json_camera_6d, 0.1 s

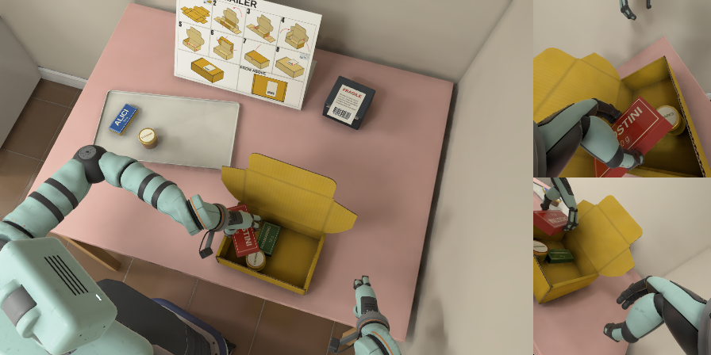R 208 274 1094, 1 22 97, 10 -97 22, 35, tips 13 16 104, 17 63 105, 3 63 105. L -62 136 1222, -1 38 92, -96 26 -12, 52, tips 13 -8 105, 18 -72 105, 3 -73 105. Base. Camera 2080, 0 -38 -93
{"right": {"position": [0.208, 0.274, 1.094], "rotation": [-0.995, -0.091, 0.034, 0.097, -0.970, 0.221], "gripper": 0.035, "thumb": [0.013, 0.016, 0.104], "index": [0.017, 0.063, 0.105], "middle": [0.003, 0.063, 0.105]}, "left": {"position": [-0.062, 0.136, 1.222], "rotation": [0.283, 0.888, -0.363, -0.959, 0.257, -0.119], "gripper": 0.052, "thumb": [0.013, -0.008, 0.105], "index": [0.018, -0.072, 0.105], "middle": [0.003, -0.073, 0.105]}, "base": [0.000, 0.000, 0.000]}

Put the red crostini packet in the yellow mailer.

{"right": {"position": [0.208, 0.275, 1.094], "rotation": [-0.995, -0.091, 0.033, 0.097, -0.970, 0.221], "gripper": 0.035, "thumb": [0.013, 0.015, 0.105], "index": [0.017, 0.063, 0.106], "middle": [0.003, 0.063, 0.105]}, "left": {"position": [-0.031, 0.145, 1.218], "rotation": [0.129, 0.917, -0.378, -0.992, 0.121, -0.045], "gripper": 0.037, "thumb": [0.015, -0.031, 0.101], "index": [0.017, -0.058, 0.104], "middle": [0.003, -0.065, 0.104]}, "base": [0.000, 0.000, 0.000]}
